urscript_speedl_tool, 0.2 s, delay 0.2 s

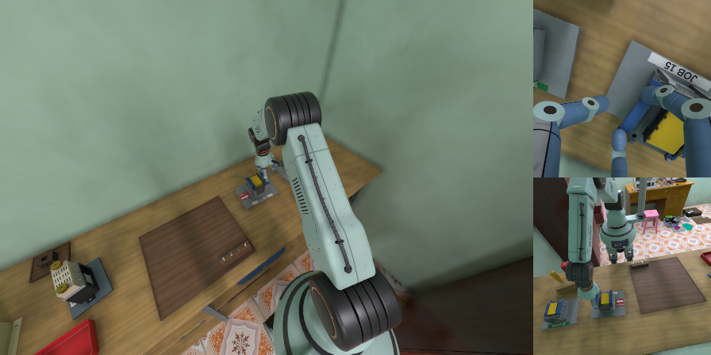R 4 658 640, 13 99 7, -89 15 -44, 47, tips 0 -25 144, 32 13 146, -33 14 146. Base. Camera 768, 0 73 68, 100 0 0

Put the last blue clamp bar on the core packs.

speedl(in_tool([0.011, 0.005, -0.004, 0.00, 0.00, 0.00]), a=5)
rq_move(196)
set_thumb([0.000, 0.000, 0.000])
set_index([0.000, 0.000, 0.000])
set_middle([0.000, 0.000, 0.000])
set_base([0.000, 0.000, 0.00])
